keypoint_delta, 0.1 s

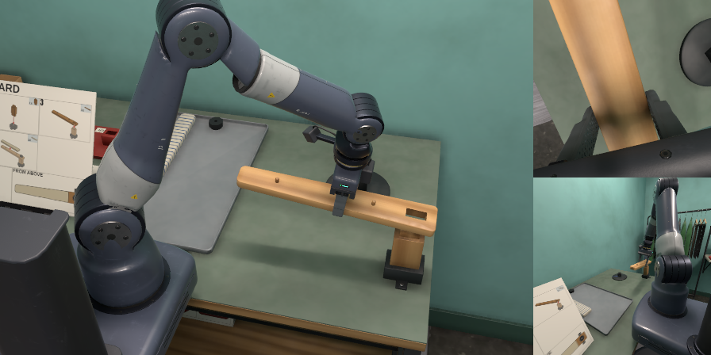R 129 817 907, -7 98 18, 25 -16 95, 54. Base. Camera 1008, -1 64 77, 100 2 0

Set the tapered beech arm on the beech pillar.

R500514499502499508497502490 B500500500
